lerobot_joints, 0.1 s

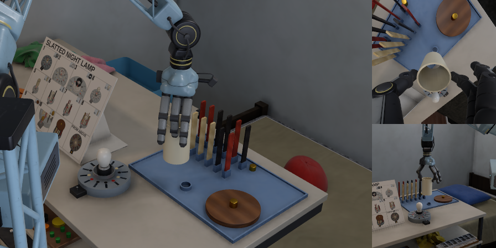R joints -2 55 -46 105 55 46 112, 616 -341 230, -1 0 -100, -100 10 1, 73, tips 0 -49 176, 30 95 176, 0 47 178, -30 95 176. Torso joints 729. Base. Camera -799 -397 1053, 86 2 -51, 5 -100 5
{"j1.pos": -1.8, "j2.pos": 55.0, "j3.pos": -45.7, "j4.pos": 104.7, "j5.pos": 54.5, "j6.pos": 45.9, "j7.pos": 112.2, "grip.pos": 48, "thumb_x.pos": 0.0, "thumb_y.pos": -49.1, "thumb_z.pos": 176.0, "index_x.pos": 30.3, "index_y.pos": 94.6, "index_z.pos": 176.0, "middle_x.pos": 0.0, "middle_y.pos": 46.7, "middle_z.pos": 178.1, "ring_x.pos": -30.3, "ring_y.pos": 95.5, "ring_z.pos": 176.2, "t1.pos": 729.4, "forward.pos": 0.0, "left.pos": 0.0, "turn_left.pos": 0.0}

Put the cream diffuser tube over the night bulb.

{"j1.pos": -7.6, "j2.pos": 52.0, "j3.pos": -45.4, "j4.pos": 109.1, "j5.pos": 53.3, "j6.pos": 44.4, "j7.pos": 111.3, "grip.pos": 38, "thumb_x.pos": 0.0, "thumb_y.pos": -38.4, "thumb_z.pos": 174.9, "index_x.pos": 30.3, "index_y.pos": 94.5, "index_z.pos": 176.1, "middle_x.pos": 0.0, "middle_y.pos": 29.7, "middle_z.pos": 176.0, "ring_x.pos": -30.3, "ring_y.pos": 95.4, "ring_z.pos": 176.0, "t1.pos": 729.9, "forward.pos": 0.0, "left.pos": 0.0, "turn_left.pos": 0.0}
